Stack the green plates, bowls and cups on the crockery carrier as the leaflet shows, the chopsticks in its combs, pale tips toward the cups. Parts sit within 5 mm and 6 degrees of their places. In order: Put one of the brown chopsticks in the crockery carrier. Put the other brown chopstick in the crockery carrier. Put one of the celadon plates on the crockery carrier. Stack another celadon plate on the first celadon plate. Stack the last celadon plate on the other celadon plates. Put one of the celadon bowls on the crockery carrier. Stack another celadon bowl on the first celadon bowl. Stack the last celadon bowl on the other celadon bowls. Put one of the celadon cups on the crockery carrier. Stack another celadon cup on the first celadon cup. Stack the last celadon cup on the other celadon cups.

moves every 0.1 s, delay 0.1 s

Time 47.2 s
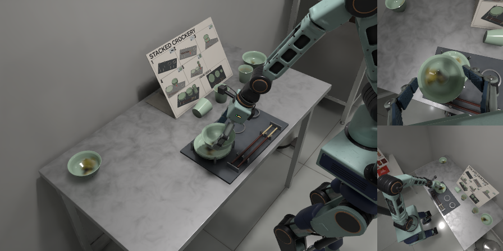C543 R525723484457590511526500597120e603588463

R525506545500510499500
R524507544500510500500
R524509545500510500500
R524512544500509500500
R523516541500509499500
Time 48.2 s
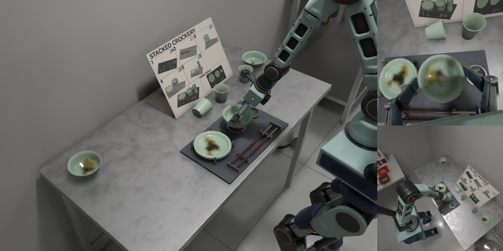C543 R545735520462590523552500586120e604592486

hold
R500506501
R500512501
R499513501
R500510500
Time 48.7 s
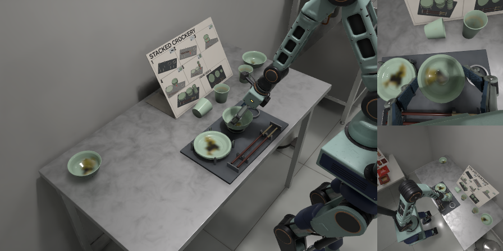C543 R545739520463590523552500586120e601595488

R500507499
R500504499500500500515
hold
hold
hold
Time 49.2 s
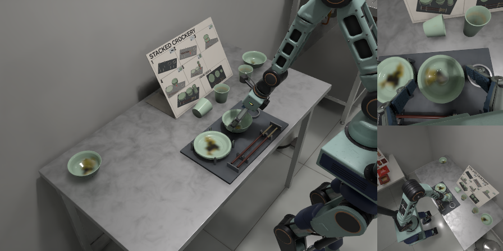C543 R544741520462590523552500586135e599596489

hold
hold
R502488508500502500500
R505478517500503500500
R510481532500506500500
R513490546500508500500
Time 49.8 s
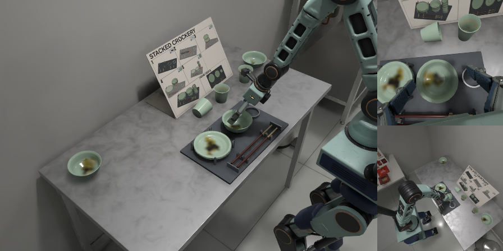C543 R547734528464590525556499583135e605593488

R514495554500509500500
R516497554500509500500
R516498553500509500500
R514498552500509500500
R515499553501509500500
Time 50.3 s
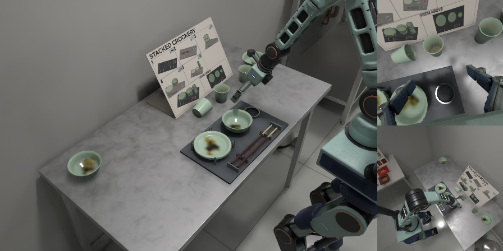C543 R555732557468590530569500572135e612596501

R515500552501509500500
R515500552500509500500
R515499553500510500500
R515500553501510500500
R515501553501509500503e496517518
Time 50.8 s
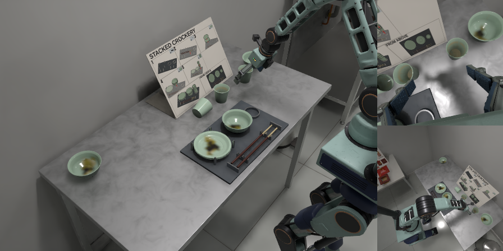C543 R564732586474590535581500559135e613604512

R515501553501509500500
R516501554501509500500
R516501553501509500500
R516502553501509500500
R515503552501509500500
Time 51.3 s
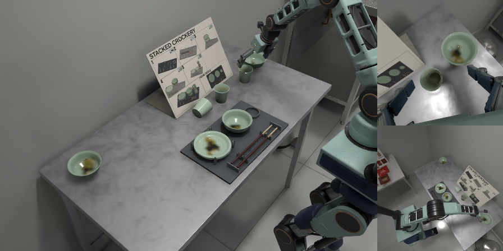C543 R573733616481590539590500544138e612616524

R515504551501509500500
R512504545501508500500
R510505535501507500500
R506503520
hold
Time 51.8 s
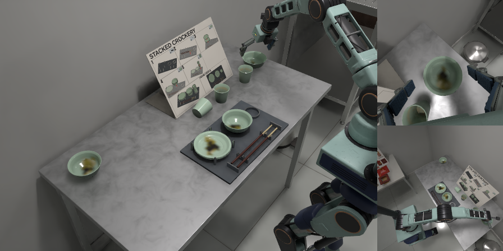C543 R579735637486590541595500532138e611631533

hold
R499500500
hold
R500502500
R500510499
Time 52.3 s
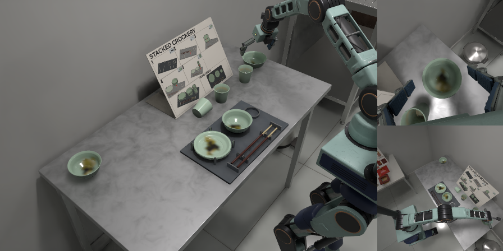C543 R579735637486590542595500532138e611631533

R500519500
R500521500
R500516500500500500474
R500509500
R500504500
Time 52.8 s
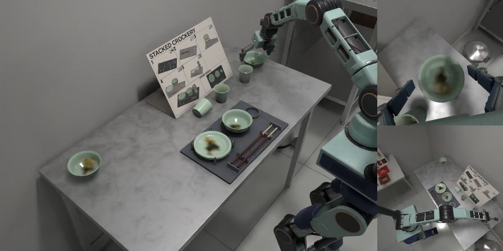C543 R579744637486590541595500532132e610636535

R500501500
hold
hold
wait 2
R500483498500499500500
R500466493500498500500
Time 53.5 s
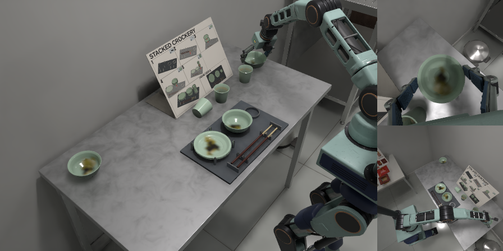C543 R579744636486590541595500533120e611634535

R500458481500496500500
R500462468500494500500
R500469458499494500500
R499476451499494500500
R497485448499494500500
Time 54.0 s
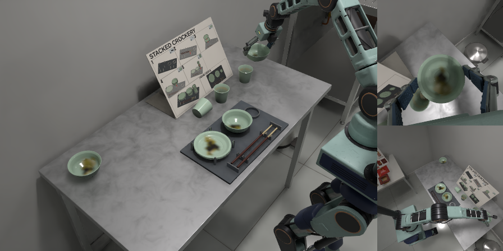C543 R579724621482589541591500541120e616611522

R495489446499494500500
R494492445499494499500
R492494445499493499500
R489496446499493500500
R488497447499494500500
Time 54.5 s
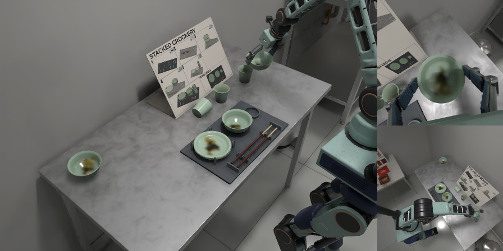C543 R576719592478590539586499551120e619596505

R486499446499494500500
R484500448499494500500
R482500450499494500500
R481501450499494499500
R479502450499494499500
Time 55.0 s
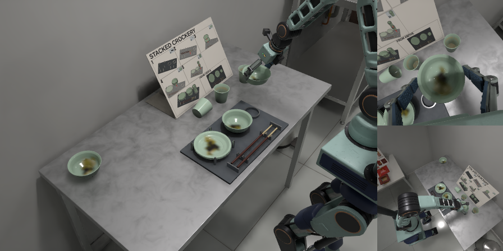C543 R567719563473590535579500561120e617589490

R477502451500494500500
R476503452500494500500
R476504453499494500500
R474507453499493500500
R475509455500494500500
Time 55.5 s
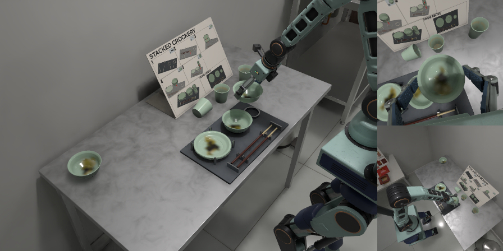C543 R553721536470590532572500570120e610587476

R479511460500495500500
R484511468500495500500
R491508482
hold
hold
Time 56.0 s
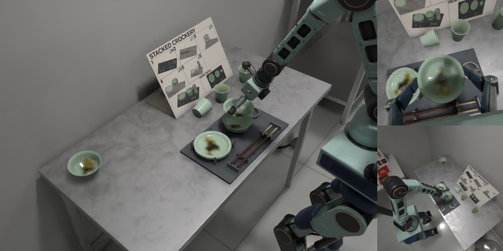C543 R544726520468590530566499575120e603589469

hold
R500514500
R500528500
R500530500499500501500
R501523499
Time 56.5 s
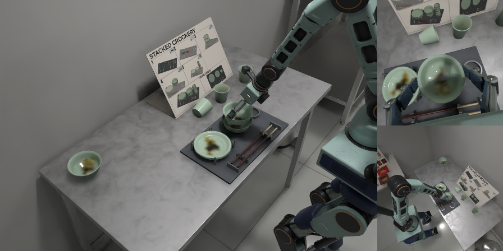C543 R544734520468590529566500575120e596593475

R501512499
R500505500500500500514
hold
hold
hold
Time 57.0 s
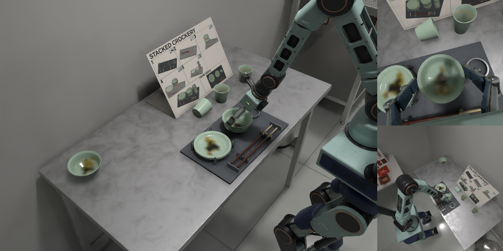C543 R545739520467590529566501575132e594596477

hold
hold
R494489499
R484479499500499500500
R469482498500496500500
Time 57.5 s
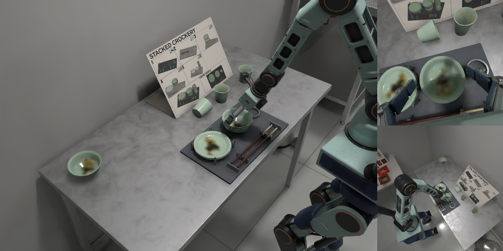C543 R541735520466590529566501575134e596594475

R455491498501495499500
R449497498500494499500
R447497497500494500500
R449498498500494501500
R448499496500494501500
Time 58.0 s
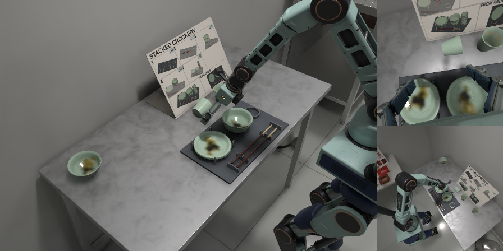C543 R514732519464590525557500582134e586600472

R449500497500494501500
R448500497500494501503
R449501498501494501500
R449501497501494501500
R449502497500494501500
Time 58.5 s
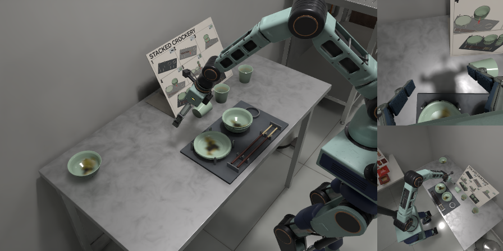C543 R486732517462590521548499588137e574613474

R448502498500494501500
R449503499500494501500
R450505498500494501500
R457507498500495501500
R466507498500496501500
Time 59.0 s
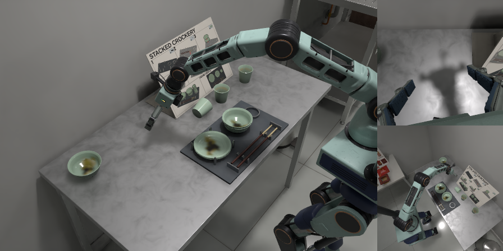C543 R459734516460590516538500593137e562633478

R480504499
hold
hold
hold
hold
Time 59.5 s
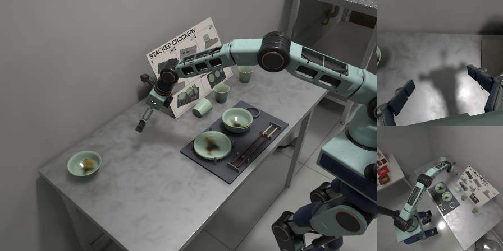C543 R454735516459590516536500593137e560639479

B500502500
R500500500 B500506500
B500511500
B500515500
B500519500
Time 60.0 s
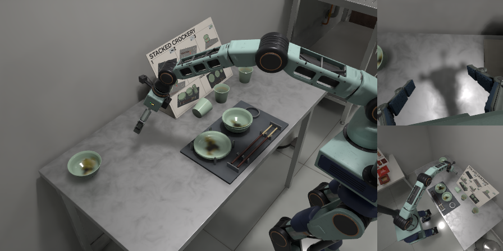C543 R451735513459590516536500593137e556639476

B499522500
B499526500
B499528500
B500531500
B500533500
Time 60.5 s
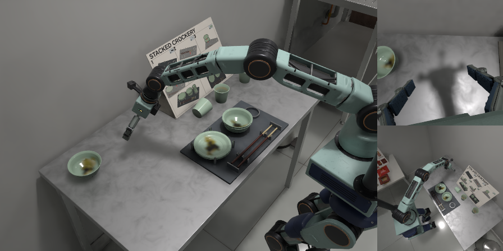C543 R440735503459590516536500593137e546639466

B499535501
B499536501
B499537500
B500537500
B500538500
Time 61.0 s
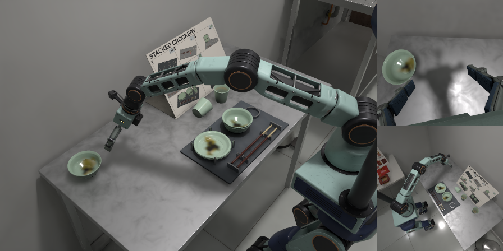C543 R425735490459590516536500593137e531639453

B499536500
B499535500
B499533500
R500500501 B500532500
B500529500
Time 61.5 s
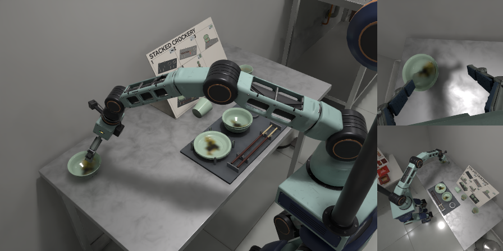C543 R411735477459590516536500593137e517639440

B500526500
B499522500
B499519501
B500515501
B500511500
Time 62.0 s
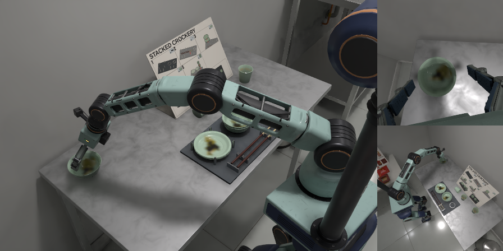C543 R402735469459590516536500593137e508639432

B500507500
hold
hold
hold
hold
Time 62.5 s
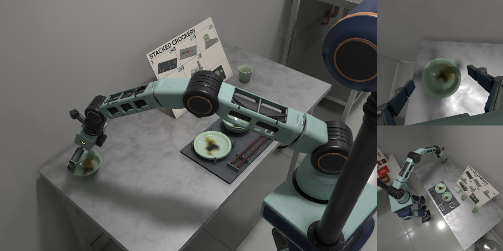C543 R401735468459590516536500593137e506639431

hold
R499510499
R498519498
R499521499
R500516500500500500475
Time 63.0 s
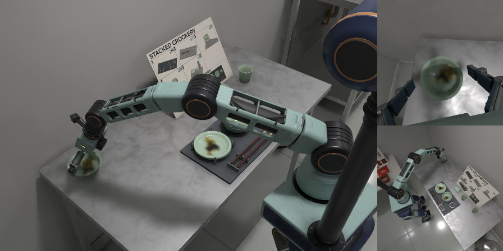C543 R400742467459590516536500593137e505643431

R500509500
R500504500
hold
hold
hold
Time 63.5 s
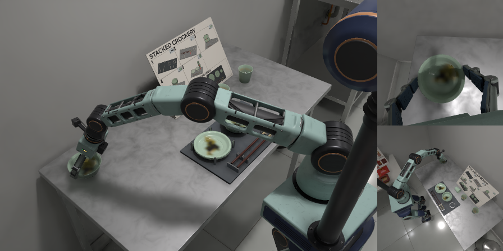C543 R400744467459590516536500593121e505645431

hold
R502484501500501500500
R506468502500503500500
R516457506500505500500
R527461510500506500500
R537467514500506500500
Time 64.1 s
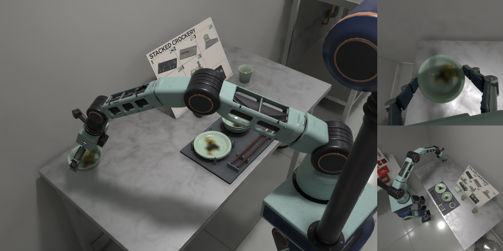C543 R405731469460590518541500591120e510629429

R544475516500507499500
R546483517500507499500
R548487518500507499500
R549490519500507499500
R550492519500507499500
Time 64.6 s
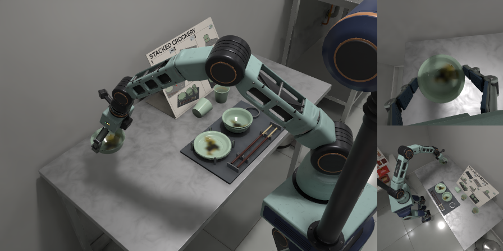C543 R430720478462589523552500585120e524609429

R550494519500507499500
R548495518500507499500
R549496518500507499500
R550497518499507499500
R549498518499507499500
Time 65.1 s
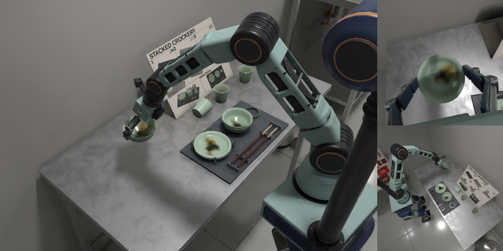C543 R457717488465590528563500578120e538597430

R548499519500507499500
R549499518500506499500
R550500518500506499500
R550500519500507500500
R550501518500507500500
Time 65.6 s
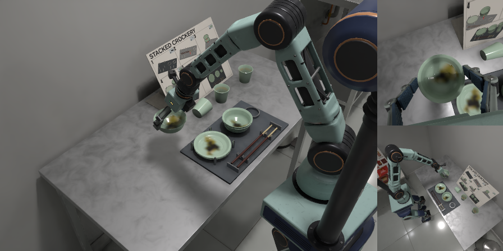C543 R485717498470590532572500569120e552590433

R549501518500507499500
R548502518500507499500
R548502518500507500500
R550503519500507500500
R550503518499507499500
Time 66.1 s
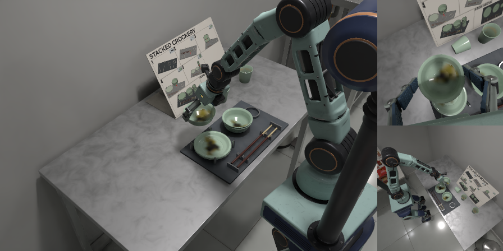C543 R512718508474590536581500559120e564587438

R549505518499507499500
R548507518500507500500
R548508518500507500500
R541509515500506500500
R531510511500504499500
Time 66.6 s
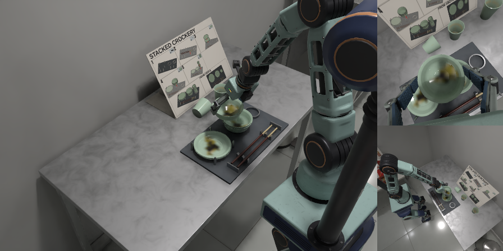C543 R539721517479590538588501548120e577587446

R517507506500502499500
R506502502
R501500500501501500500
hold
R500499500500500500500
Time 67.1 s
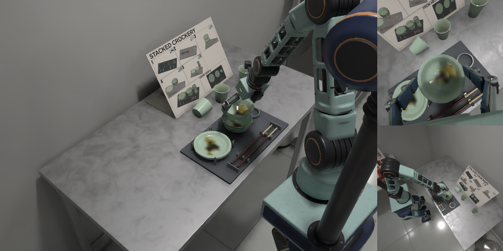C543 R545724519480590539589500545120e579588448

R500499500
hold
R500502500
R500515500501500501500
R499528501502501501500
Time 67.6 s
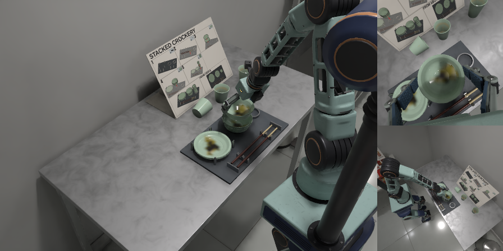C543 R545725520480590539589500545120e579589450

R499529501502501501500
R499523500
R501513499
R501505500500500500514
hold
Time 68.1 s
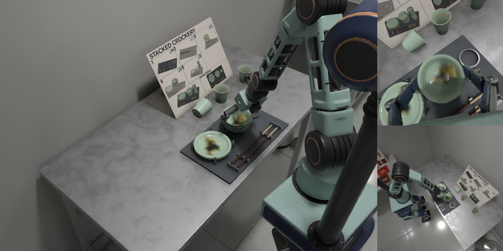C543 R545737520479589541589500545121e578595460

R500501500
hold
hold
hold
R500486502
R499474507500501500489
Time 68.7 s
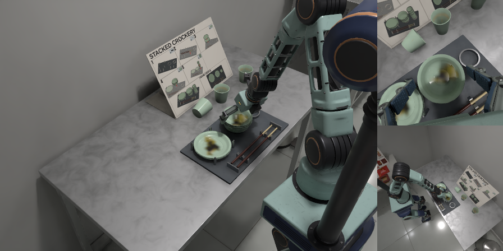C543 R545737520480589541589500545135e578594458

R495473521500502500500
R490481536499503499472
R489489546499504499500
R488494548500504500472
R489498547500503500500
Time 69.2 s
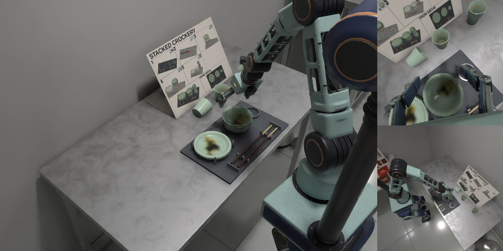C543 R541726537482589541592500540103e571595458

R488500547500503500486
R487502548500504500500
R489504547500504500500
R490506540500503500500
R493508531501502500500
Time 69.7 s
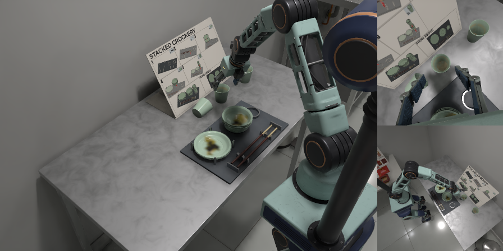C543 R535726563485590541594500534085e563608471

R496505517501502500500
R498501505501501500500
hold
hold
R501512499
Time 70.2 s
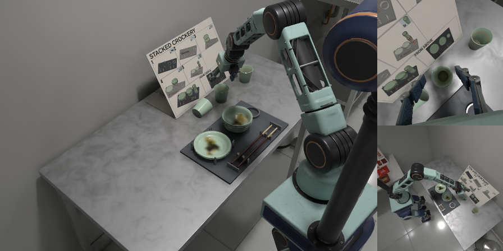C543 R533728569486590541595500532085e561611473

R500522499
R500525499
R500519500500500500473
R500511500
R500505500
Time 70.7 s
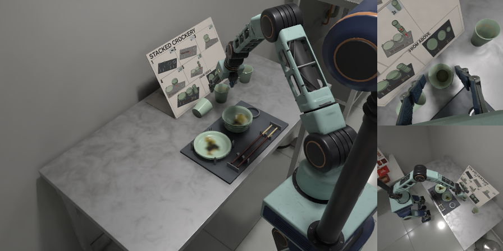C543 R533738569486590541595500532083e560616477

hold
hold
hold
hold
R503485498500502500500
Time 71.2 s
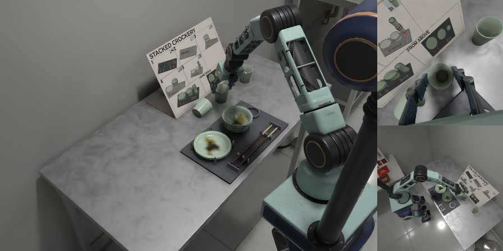C543 R533739569486590541595500532068e560616477

R507470494500504500500
R517468483500507500500
R529478473500510500500
R535487468500511500500
R538494465499511499500
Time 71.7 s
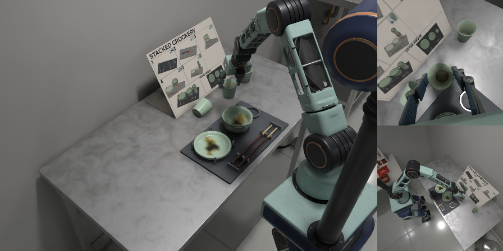C543 R544726558491589544598501518068e562603465

R538500465499512499500
R536503467499511500500
R532506472499509500500
R526508477500508499500
R514506488500505499500
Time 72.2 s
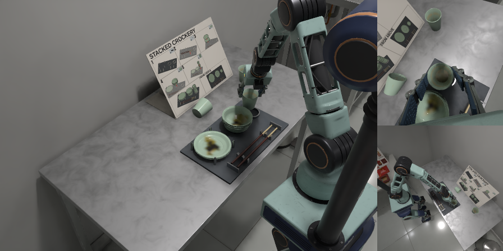C543 R563728541500590544600500499068e565596456

hold
hold
R500500500
R500501500
R500507500
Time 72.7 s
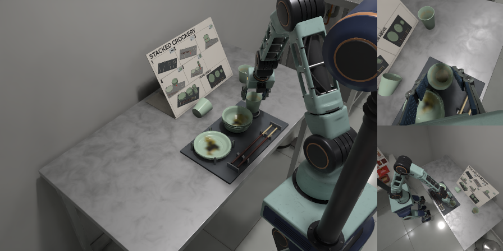C543 R564729540501590544600500498068e565596456

R500514501
R500515501501500500500
R500513500
R500508499
R500504500500500500513
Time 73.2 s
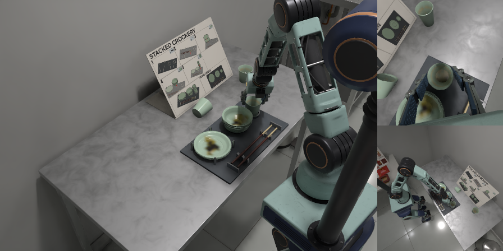C543 R564735540501589545600500498068e564599461

hold
R500500500
hold
hold
hold
R499486500499500501500
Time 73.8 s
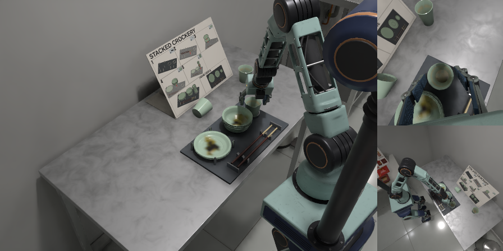C543 R564736540501589545600500498081e564599461

R496473501499502502500
R485471504497506505500
R473476508495510509500
R466485511493511511500e491503499
R463493511491511512503
